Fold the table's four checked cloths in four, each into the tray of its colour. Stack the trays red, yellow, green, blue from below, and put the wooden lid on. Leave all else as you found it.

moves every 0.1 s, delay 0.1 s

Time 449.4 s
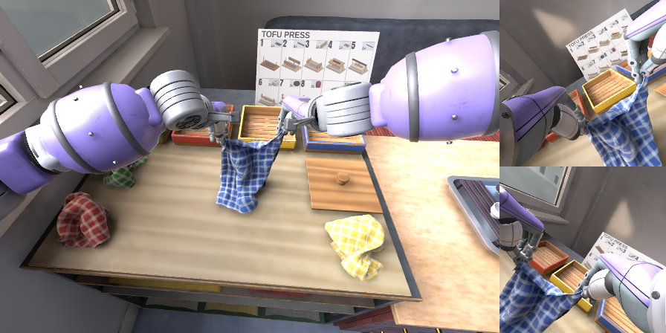C550 R522589353480596519487478597000t511552622i521547624m503553628r487547622e594517287 L484593352510599507492508401000t514457624i522450626m505457623r488453622e412556287 E500550

R504471491498503503500e511488488 L492467496502500494500
R505471491498503503500e513493487 L491467497502499493500
R506471491498502503500 L491466497503499494500
R506472491498502504500 L491467496503500494500
R507473491497503503500 L490469497502500494500
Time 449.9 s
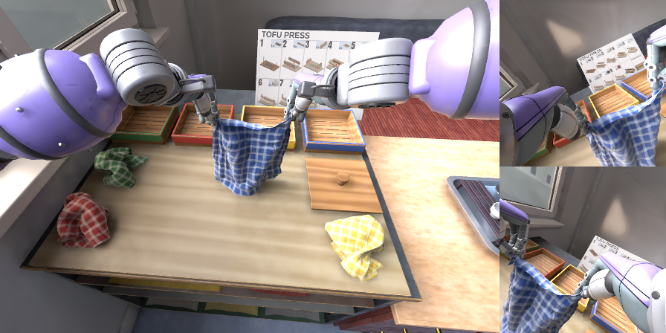C550 R524575349476596517492480598000t511551622i522547624m503553628r487547622e599510280 L481577350520597512494513401000t514457624i522450626m505457623r488453622e404549284 E500550

R506478493498503503500 L491474498502500495500
R504484495498502502500 L494481498502500496500
R503492497 L497490499
L498496500
Lm501509495
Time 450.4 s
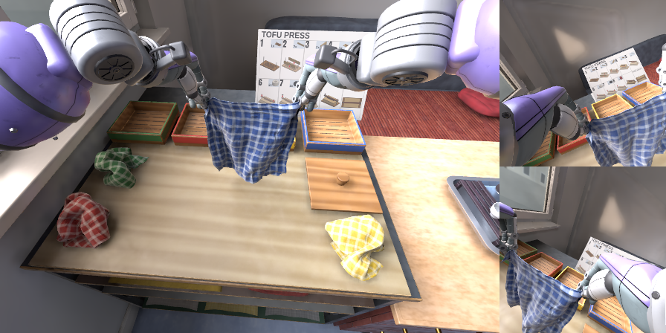C550 R526565345473595515496483599000t511551622i522547624m503553628r487547622e603505275 L477566349528595515494517402000t514457624i522450625m505457623r488453622e399546281 E500550

hold
hold
Lt507461476
hold
hold
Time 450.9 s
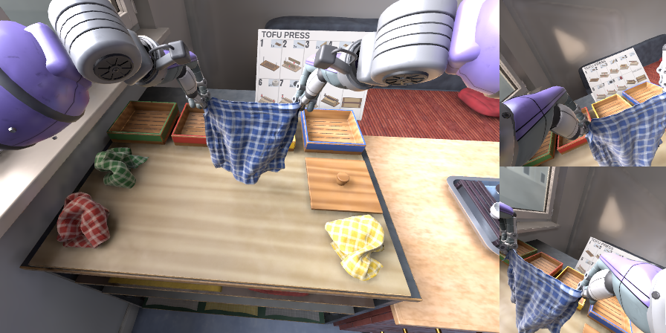C550 R526566345473595515497483599000t511551622i522547624m503553628r487547622e603505275 L477566349528595515494517402000t514456624i522450626m504457623r488453622e399546281 E500550

hold
hold
hold
hold
hold
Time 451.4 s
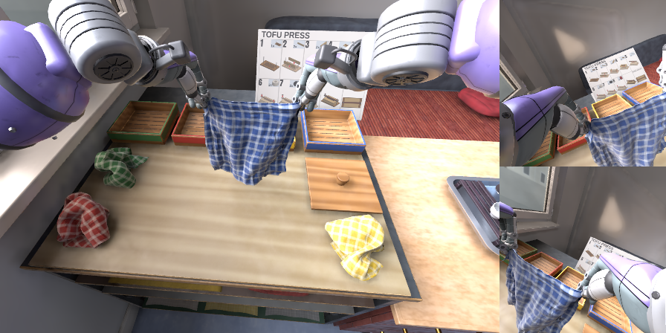C550 R526566345473595515496483599000t511551622i522547624m503553628r487547622e603505275 L477566349528595515494517402000t514456624i522450626m504457623r488453622e399546281 E500550

hold
hold
hold
hold
hold
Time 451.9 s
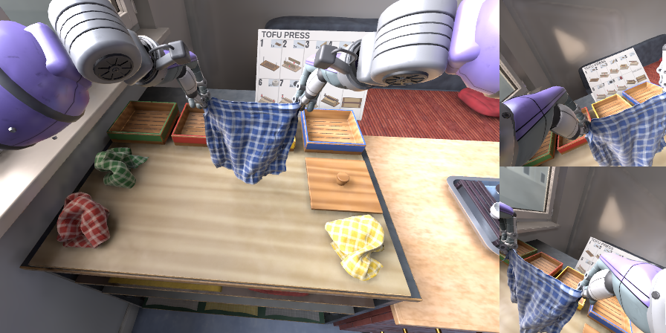C550 R526566345473595515496483599000t511551622i522547624m503553628r487547622e603505275 L477566349528595515494517402000t514456624i522450626m504457623r488453622e399546281 E500550

hold
hold
hold
hold
hold
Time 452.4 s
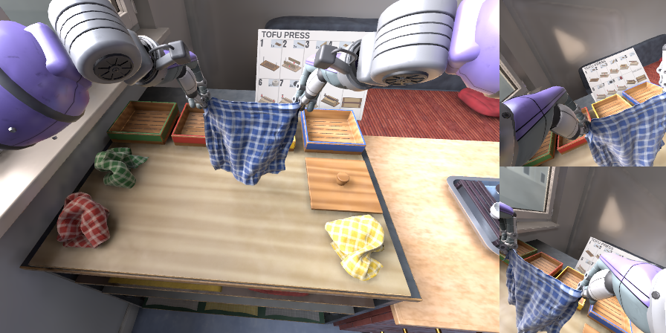C550 R526566345473595515496483599000t511551622i522547624m503553628r487547622e603505275 L477566349528595515494517402000t514456624i522450626m504457623r488453622e399546281 E500550

hold
hold
hold
hold
hold
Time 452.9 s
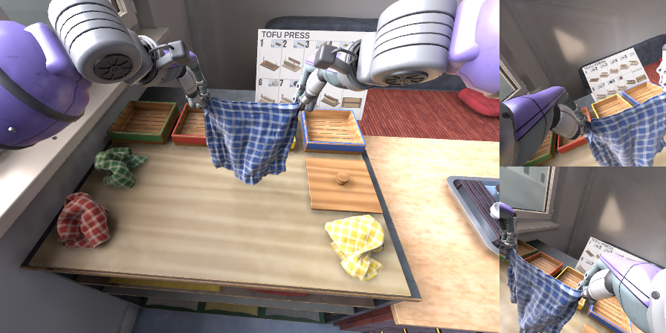C550 R526566345473595515496483599000t511551622i522547624m503553628r487547622e603505275 L477566349528595515494517402000t514456624i522450626m504457623r488453622e399546281 E500550

hold
hold
hold
hold
hold
hold
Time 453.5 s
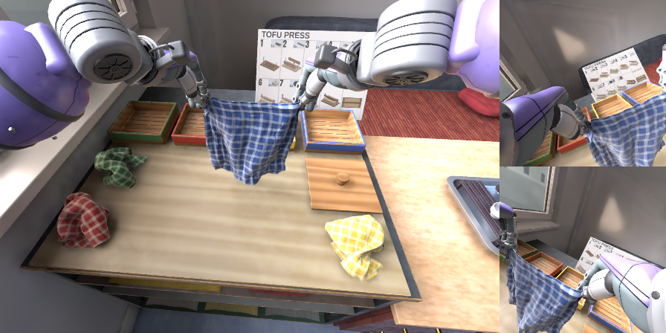C550 R526566345473595515496483599000t511551622i522547624m503553628r487547622e603505275 L477566349528595515494517402000t514456624i522450626m504457623r488453622e399546281 E500550

hold
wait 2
B499501499
B496504492
B491509481
B484515467
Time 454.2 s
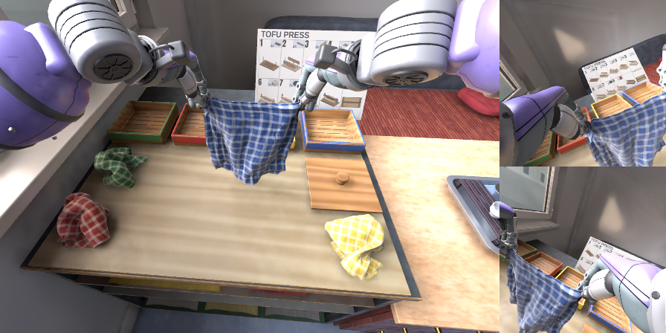C551 R526566345473595515496484599000t511551622i522547624m503553628r487547622e603505275 L477566349527595515494517402000t514456624i522450626m504457623r488453622e399546281 E500550

B478521455
B473526445
B469531436
B466536427
B465538423
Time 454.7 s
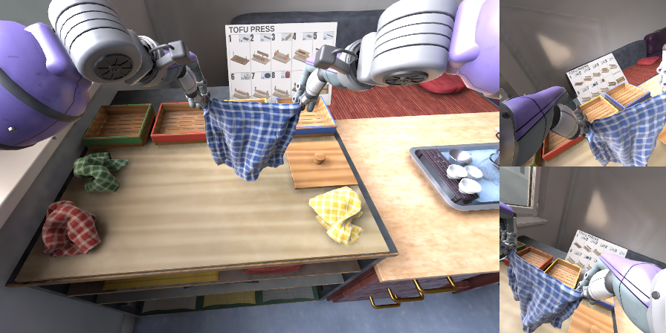C551 R526566345473595515496484599000t511551622i522547625m503553628r487547622e602505275 L477566349527595515494517402000t514455623i522450626m504457623r488453622e399546281 E500550

B463539420
R500500501 B462540418
B463539420
L499500500 B464538423
B467535429
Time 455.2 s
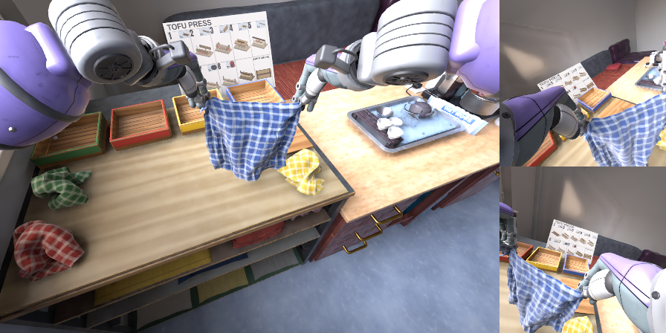C550 R526566345473595515496483599000t511551622i522547625m503553629r487547622e603506270 L477566349527595515495517402000t514454623i522450626m504457624r488453622e399546282 E500550

Li495527485 B471531436
B475526445
B479521455
B484515467
B490509480
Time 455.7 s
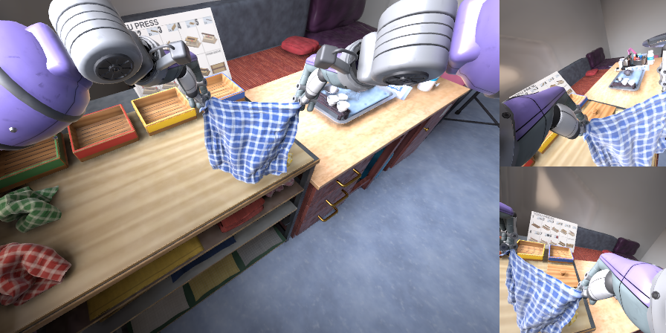C550 R526565345473595515496483599000t511552622i522548625m503553629r487547622e603506275 L477566349527595515495517402000t514453623i522450626m504456624r488453622e399546281 E500550

hold
hold
hold
hold
hold
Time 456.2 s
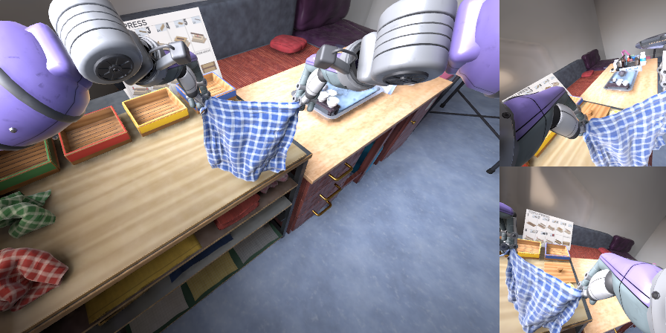C551 R526566345473595515496483599000t511552622i522548625m503553629r487547622e603505275 L477566349527595515495517402000t514453623i523450626m504456624r488453622e399546281 E500550

hold
hold
hold
R500500500 L500500500
hold
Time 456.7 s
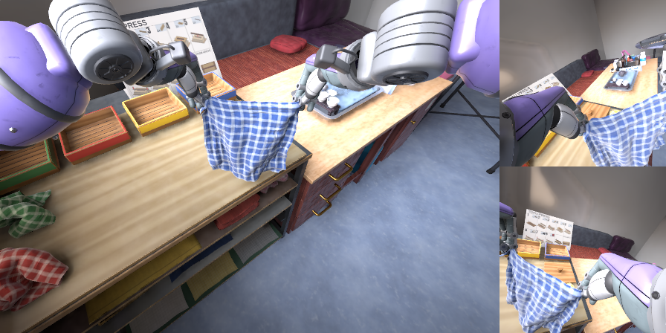C550 R526566345473595515496483599000t511552622i522548625m503553629r487547622e603505275 L477566349528595515495517402000t514453623i523450626m504456624r488453622e399546281 E500550

hold
R496500497 L497500499500501500500
R490500492500502500500 L493500499500502500500
R480500486500504500500 L486500498500505501500
R471500481500505500500 L480500496501507501500
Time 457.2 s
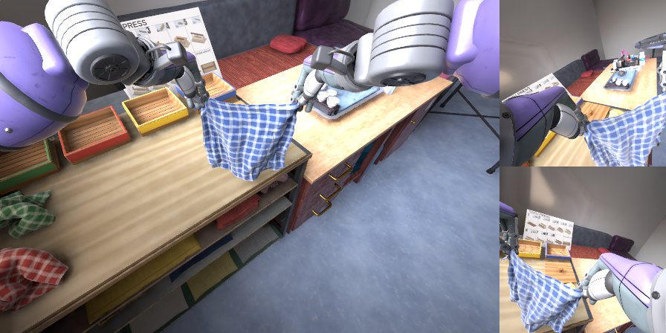C550 R524566344473595515497483599000t511552622i522548625m503553629r487547622e602505276 L476566349528595515494517402000t514453623i523450626m504456624r488453622e398546280 E500550

R466500478500506500500e476491518 L477500495501508501500
R465500477500506500500e470488519 L477499495500508501500
R466499477500506500500 L478499496500507501500
R466500477500506500500 L478500496500507501500
R466501477499506500500 L477500496500508502500
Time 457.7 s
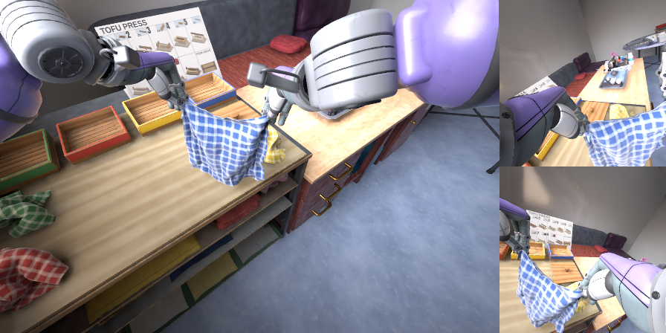C550 R508565333475595518507483598000t512552622i522548625m503553629r487547622e589501285 L465565347527595512481518404000t514453623i523450626m504456624r488453622e390544271 E500550

R466500477499506500500e458490516 L477500496501508502500
R466500477500506500500 L477500496501508501500
R466500477500506499500 L477500496500508501500
R466500477500506500500 L477499496500508501500
R467500478500506500500e452497507 L478500496500508501500
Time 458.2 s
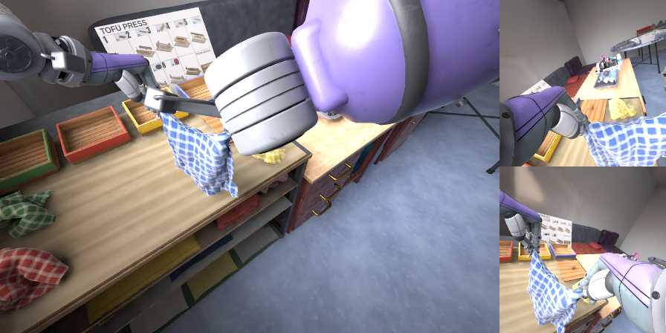C550 R490565321477595521517483597000t512552622i522548625m503553629r487547622e567498293 L453566345526596509467518407000t514453623i523450626m504456624r488453622e384541263 E500550

R466500477500507500500e449496504 L477500496500508501500
R465500476500507500500e448498501 L477500495500508502500
R465500476500506500500e453507502 L477499495501508502500
R466501477500506500500e455521504 L477500496501508502500
R470500480499505500500e464526505 L480500497500507501500
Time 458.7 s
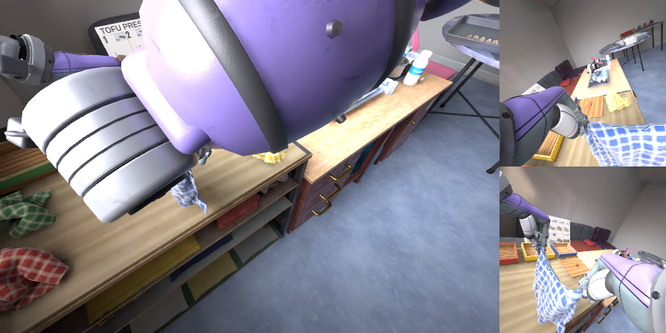C550 R473565310479595523528483594000t512552622i522548625m503553629r487547622e542498296 L441565342525597506454517413000t513453623i523450626m504456624r488453622e381539256 E500550

R477500485500504500500e470520501 L485501497500505501500
R486500491500503500500 L491500498500503501500
R494501496
R499500499
hold
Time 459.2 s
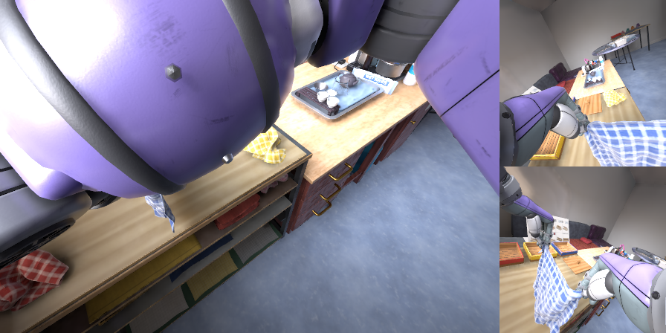C550 R463565303481595524534483592000t511552622i522548625m503553629r487547622e529506297 L435566341524597505447517417000t513453623i523450626m504456624r488453622e379538254 E500550

hold
hold
hold
hold
hold
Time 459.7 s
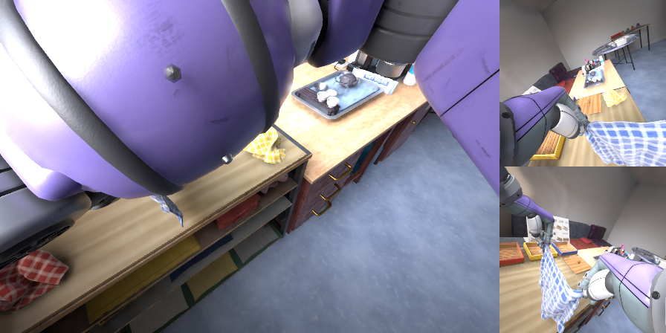C550 R463565303481595524534483593000t511552622i522548625m503553629r487547622e529506297 L435565341524597505447517417000t513453623i523450626m504456624r488453622e379538254 E500550

hold
hold
hold
hold
hold
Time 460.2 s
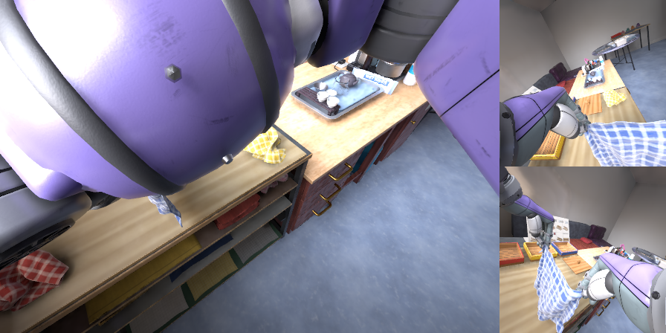C550 R463565303481595524534483593000t511552622i522548625m503553629r487547622e529506297 L435565341524597505447517417000t513453623i523450626m504456624r488453622e379538254 E500550

hold
hold
hold
hold
hold
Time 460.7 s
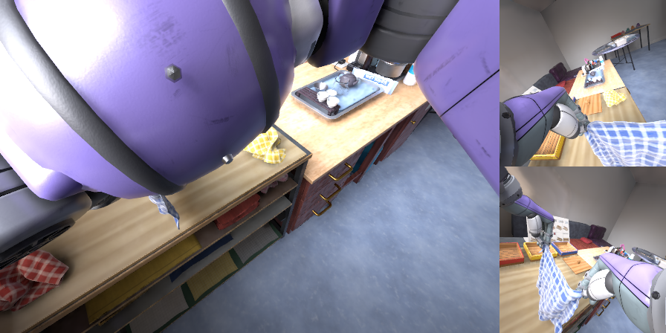C550 R463565303481595524534483593000t511552622i522548625m503553629r487547622e529506297 L435565341524597505447517417000t513453623i523450626m504456624r488453622e379538254 E500550

hold
hold
hold
hold
hold
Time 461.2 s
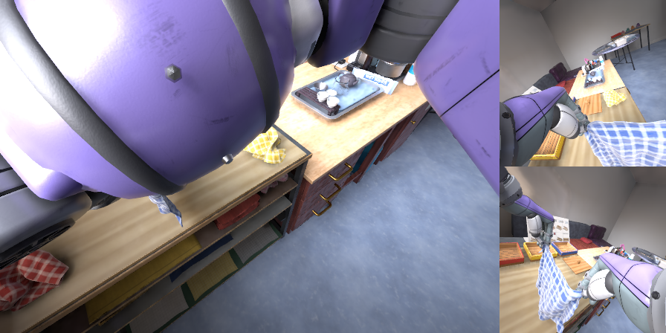C550 R463565303481595524534483593000t511552622i522548625m503553629r487547622e529506297 L435565341524597505447517417000t513453623i523450626m504456624r488453622e379538254 E500550

hold
hold
hold
hold
hold
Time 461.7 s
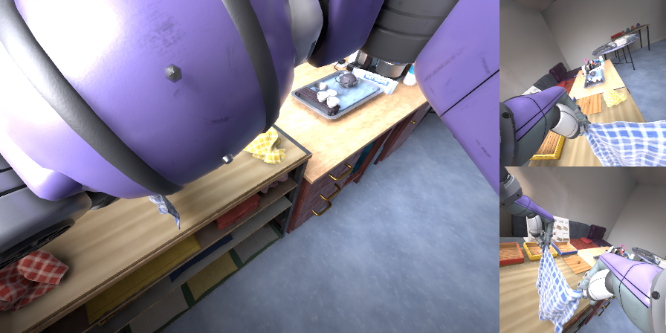C550 R463565303481595524534483593000t511552622i522548625m503553629r487547622e529506297 L435565341524597505447517417000t513453623i523450626m504456624r488453622e379538254 E500550

hold
hold
hold
hold
hold
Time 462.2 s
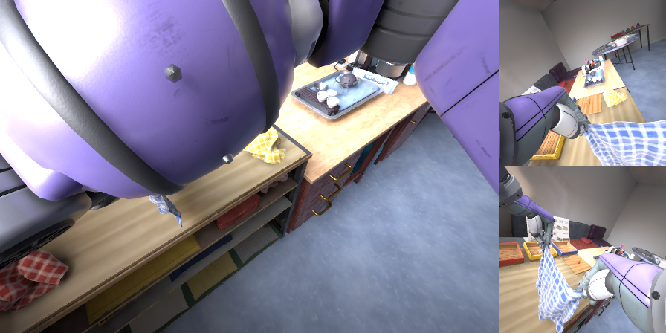C550 R463565303481595524534483593000t511552622i522548625m503553629r487547622e529506297 L435565341524597505447517417000t513453623i523450626m504456624r488453622e379538254 E500550

hold
hold
hold
hold
hold
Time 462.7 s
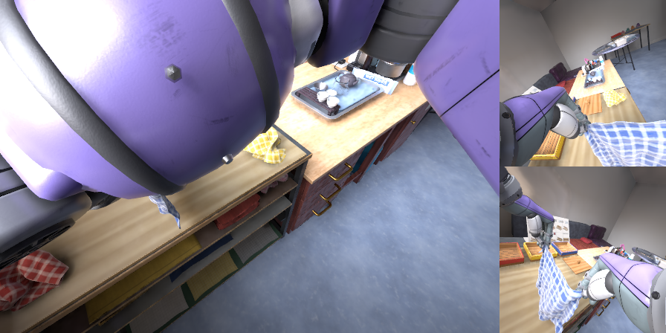C550 R463565303481595524534483593000t511552622i522548625m503553629r487547622e529506297 L435565341524597505447517417000t513453623i523450626m504456624r488453622e379538254 E500550

R502505500 L502505500500501500500
R504510500500501500500e502514505 L504510500500502500500
R507516500500502500500e504523508 L506516501500503500500
R509519501500502500500e505528509 L509519502500503500500
R511519503499502500500e510529508 L511520503499503500500e502505504
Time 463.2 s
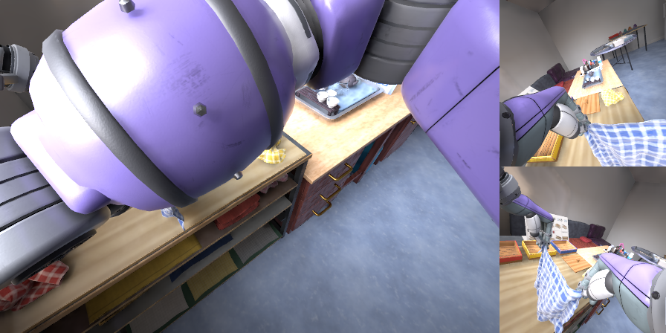C550 R465570303481595524536483592000t511552622i522548625m503553629r487547622e530511298 L436570341524597504445517418000t513453623i523450626m504456624r488453622e380540254 E500550

R512516505e514527508 L512516506499503501500e505506510
R514513509498500501500 L513512509498502502500
R516512512496499501500 L516512511497502502500
R517511513496499502500 L517510514497501502500
R517510513496499502500 L518510514497501503500
